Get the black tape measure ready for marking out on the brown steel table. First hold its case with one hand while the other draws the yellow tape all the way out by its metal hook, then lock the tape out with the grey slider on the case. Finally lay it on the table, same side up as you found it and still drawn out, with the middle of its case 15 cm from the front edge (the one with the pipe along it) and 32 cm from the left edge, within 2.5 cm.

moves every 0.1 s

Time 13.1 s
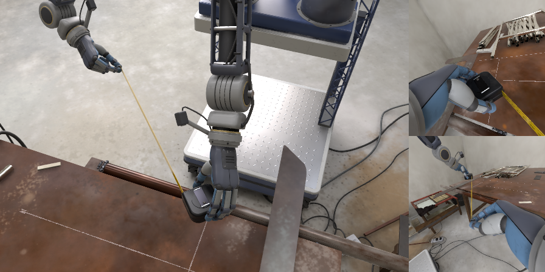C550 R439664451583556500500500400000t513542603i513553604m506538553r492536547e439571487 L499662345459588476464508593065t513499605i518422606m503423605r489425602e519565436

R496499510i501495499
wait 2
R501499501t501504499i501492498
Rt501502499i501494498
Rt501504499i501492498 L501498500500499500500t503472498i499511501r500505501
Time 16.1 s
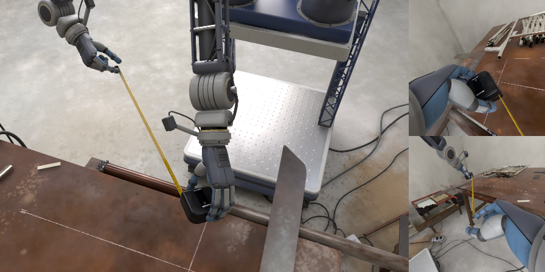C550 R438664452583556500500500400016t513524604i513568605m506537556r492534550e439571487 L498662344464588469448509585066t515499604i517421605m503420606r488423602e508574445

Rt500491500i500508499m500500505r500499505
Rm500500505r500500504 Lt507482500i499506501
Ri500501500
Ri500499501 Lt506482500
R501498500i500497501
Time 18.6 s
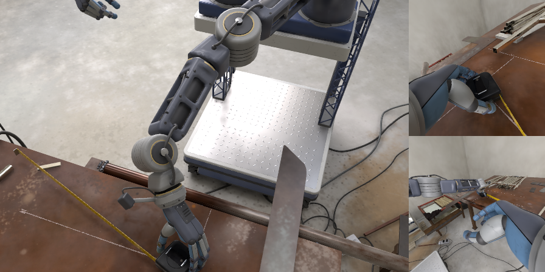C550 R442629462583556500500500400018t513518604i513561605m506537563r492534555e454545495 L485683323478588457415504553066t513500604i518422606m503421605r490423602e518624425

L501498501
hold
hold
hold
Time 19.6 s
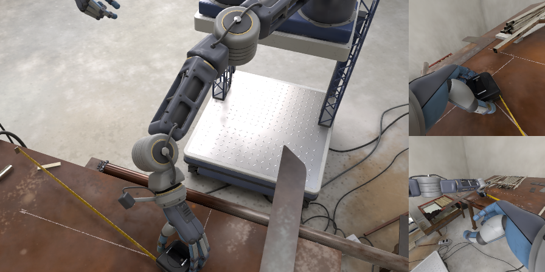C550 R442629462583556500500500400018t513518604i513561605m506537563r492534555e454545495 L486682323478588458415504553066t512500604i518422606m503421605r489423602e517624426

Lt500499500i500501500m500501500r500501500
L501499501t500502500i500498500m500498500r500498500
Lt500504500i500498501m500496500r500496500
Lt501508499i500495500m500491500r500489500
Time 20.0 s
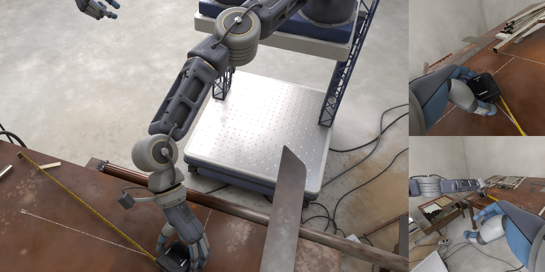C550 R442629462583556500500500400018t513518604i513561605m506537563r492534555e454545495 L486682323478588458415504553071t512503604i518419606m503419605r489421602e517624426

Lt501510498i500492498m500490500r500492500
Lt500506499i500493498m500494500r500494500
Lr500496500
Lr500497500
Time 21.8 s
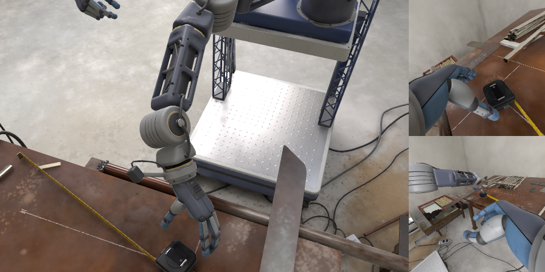C550 R442629462583556500500500400018t513518604i513561605m506537563r492534555e454545495 L491669329476588459417504556081t512511603i518411604m503410605r489410602e504609441

L527466512500511500500
L531464513500512500500
L532463513500512500500
L530466513500511499500
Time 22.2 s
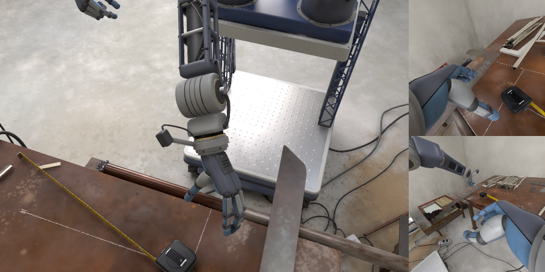C550 R442629462583556500500500400018t513518604i513561605m506537563r492534555e454545495 L502654335468587463428503570081t512511603i518411604m503410605r489410602e505583446

L525471511500510499500
L517480508500507500500
L509489504500503500500
hold
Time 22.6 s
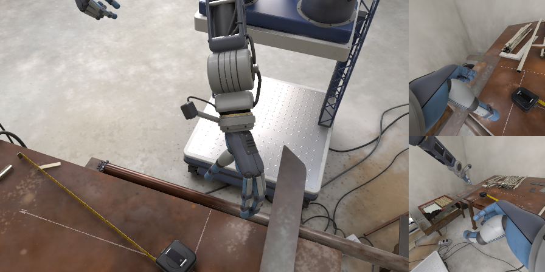C550 R442629462583556500500500400018t513518604i513561605m506537563r492534555e454545495 L510645338465588466436504577081t512511603i518411604m503410605r489410602e513565445

hold
hold
hold
L502499500
L502499499
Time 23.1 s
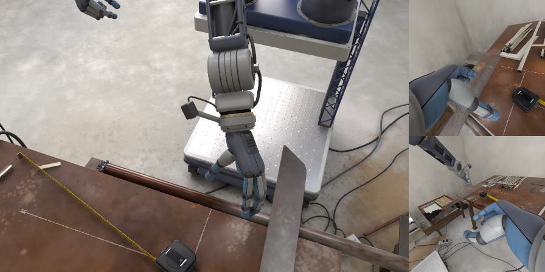C550 R442629462583556500500500400018t513518604i513561605m506537563r492534555e454545495 L510645338466588467436504577081t512511603i518411604m503410605r489410602e513565445

hold
hold
hold
hold
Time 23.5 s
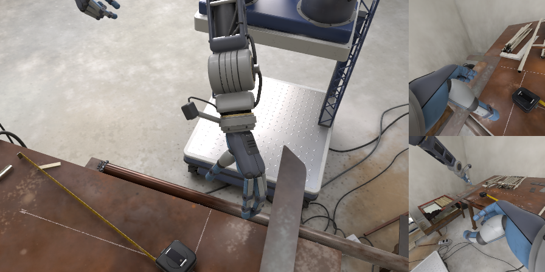C550 R442629462583556500500500400018t513518604i513561605m506537563r492534555e454545495 L510645338466588467436504577081t512511603i518411604m503410605r489410602e513565445

hold
hold
hold
hold
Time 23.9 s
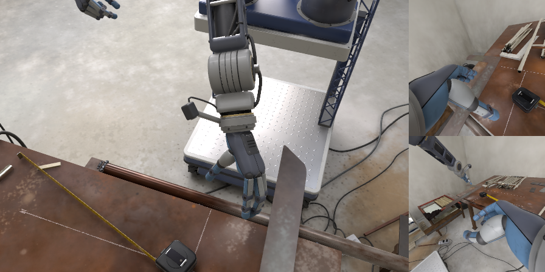C550 R442629462583556500500500400018t513518604i513561605m506537563r492534555e454545495 L510645338466588467436504577081t512511603i518411604m503410605r489410602e513566445

hold
hold
hold
hold
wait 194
done
